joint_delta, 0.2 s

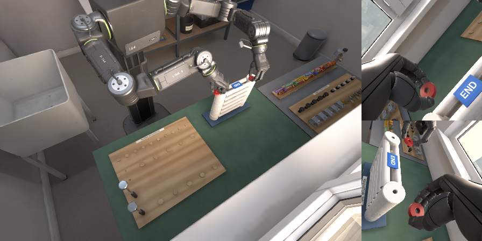R joints 78 11 -78 92 55 -69 38, 524 118 1062, 1 1 -100, 73 68 2, 23, tips 13 17 105, 20 52 105, 6 53 105, -9 36 47, -18 36 43. L joints 61 63 -53 97 74 -63 7, 574 311 1061, 2 -2 -100, -92 39 -2, 22, tips 11 -16 104, 20 -51 105, 5 -51 105, -9 -36 47, -18 -35 43. Torso joints 789. Base. Camera 811 -369 1642, -40 37 -84, 65 76 2

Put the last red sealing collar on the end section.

R499505500504501500499485t500509499i499496499m500495498r500500499l500500500 L502497499502496497504485t502489498i499506498m500504498r500500500l501501501 B499513535
